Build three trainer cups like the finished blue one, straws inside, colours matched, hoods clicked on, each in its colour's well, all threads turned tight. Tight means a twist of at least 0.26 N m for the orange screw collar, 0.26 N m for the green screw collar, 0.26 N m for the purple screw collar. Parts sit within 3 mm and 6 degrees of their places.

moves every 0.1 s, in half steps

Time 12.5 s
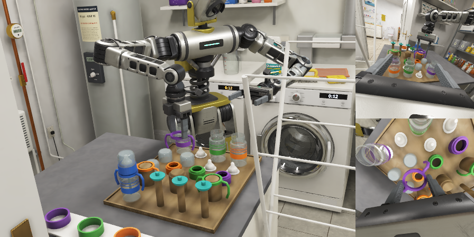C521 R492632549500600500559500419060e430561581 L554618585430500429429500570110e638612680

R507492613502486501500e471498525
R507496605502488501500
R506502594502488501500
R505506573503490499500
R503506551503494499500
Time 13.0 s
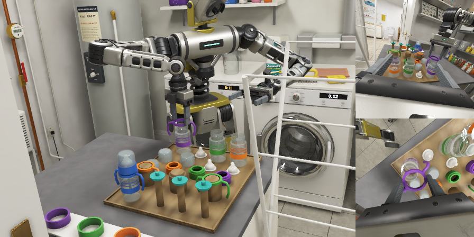C521 R494632575500600500568500427060e424562586 L554618585430500429429500570110e638612680

R502504526500496500500
hold
hold
hold
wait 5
R500502500
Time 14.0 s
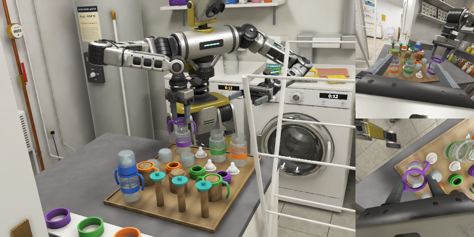C521 R494632578500600500569500428060e424562586 L554618585430500429429500570110e638612680

R500506500
R503510499
R503510499
R500510500
R500512500
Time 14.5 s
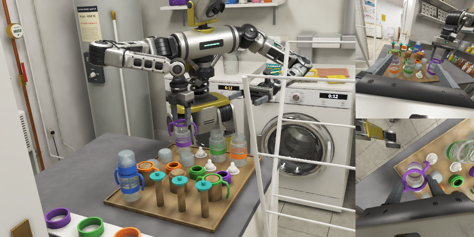C521 R494634578500600500569500428060e425563585 L554618585430500429429500570110e638612680

R500512500
R500510500e501512498
R500510500
R500512500
R500512500
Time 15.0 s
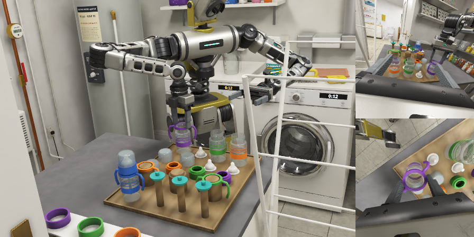C521 R494638578500600500569500428060e425565585 L554618585430500429429500570110e638612680

R500510500
R500510500
R500512500
R500512500
R500510500
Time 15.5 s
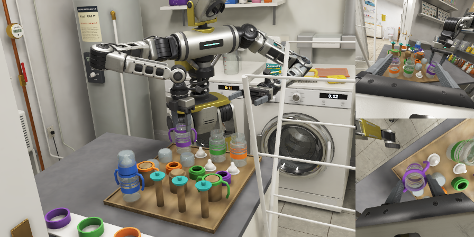C521 R494641578500600500569500428060e425566584 L554618585430500429429500570110e638612680

R500508500
hold
hold
R500502500502500501518
hold
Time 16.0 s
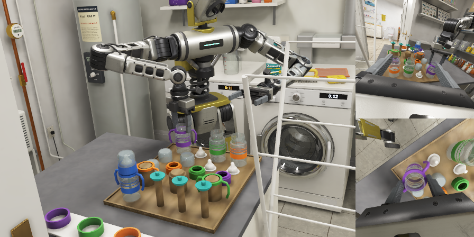C521 R494641578500600500569500428072e426566584 L554618585430500429429500570110e638612680

hold
hold
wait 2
R499478497499502497500
R497454489499508497494
R491444462501522496500
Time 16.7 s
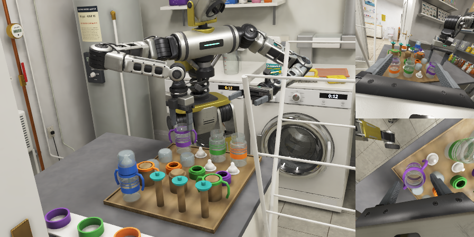C521 R494637577501600500568499426074e424565585 L554618585430500429429500570110e638612680

R486448431506538494492
R482468404507552490500
R478488388505560489493
R475500383504562489500
R478500382502562488494e512494489
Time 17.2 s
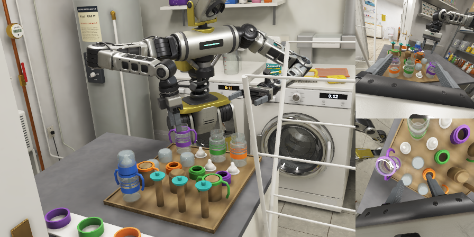C521 R489629552510599503526500404059e422565587 L554618585430500429429500570110e638612680

R478500380500564487500e517490484
R477498380500564487493
R477500380498564487500
R477500378496564486494
R477500378493564487500
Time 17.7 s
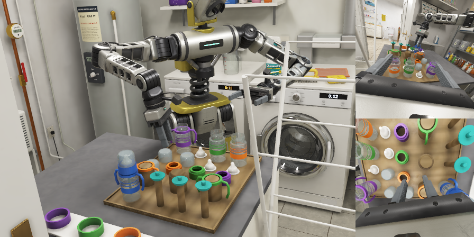C521 R483629519522597493467501405040e429565581 L554618585430500429429500570110e638612680

R475500379493562489494
R477500386490560491500
R478500395490554493500
R484500417492542493500
R491500443495530496500
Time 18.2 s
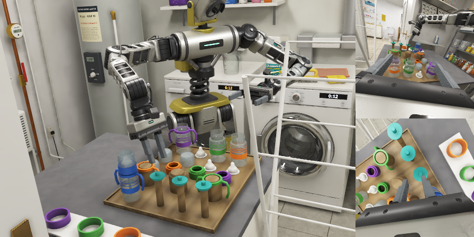C521 R477629491523594476425501433034e442567573 L554618585430500429429500570110e638612680

R496500472
R499500491497504501497
hold
R500500500
hold
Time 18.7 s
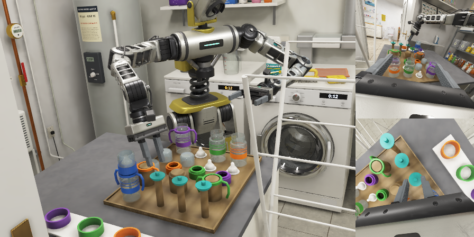C521 R476629487521594473421500439031e445567571 L554618585430500429429500570110e638612680

hold
hold
R503518499
R503536499
R503542499
R500536500
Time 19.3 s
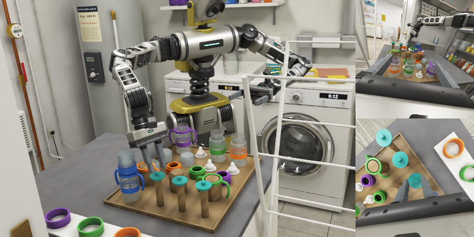C521 R476635487521594473421500439031e446570571 L554618585430500429429500570110e638612680

R500522500
hold
hold
R500500500500500500469
hold
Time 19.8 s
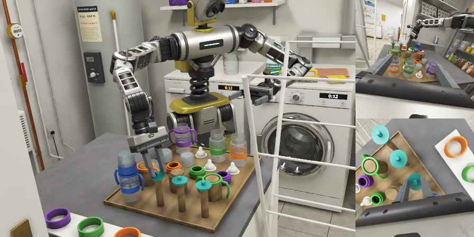C521 R476638487521594473421500439014e446571570 L554618585430500429429500570110e638612680

hold
hold
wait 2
R500476500
R500450500e498472499
R500422500e496460505
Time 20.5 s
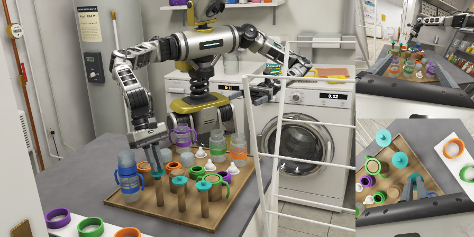C521 R476634487521594473421500439011e446569571 L554618585430500429429500570110e638612680

R498402499e499456504
R498388499
R502390507503496499500
R511424545502478501500
R521464588500456500500
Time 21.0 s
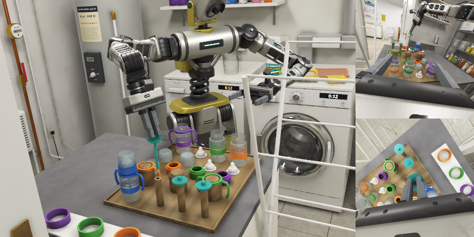C521 R478607491523594475425500433011e443558574 L554618585430500429429500570110e638612680

R523490614500444500500
R525498621503440499500
R529502622503440499500
R529504624503440499500
R526502625502440501500
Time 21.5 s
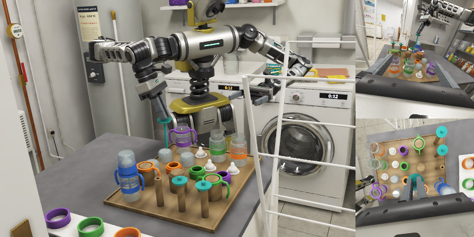C521 R484605522533594489469500405011e424561586 L554618585430500429429500570110e638612680

R524502625502438501500
R527502623503438499500
R525502623503440499500e475512528
R523502616503444499500e480506523
R520502605503450499500
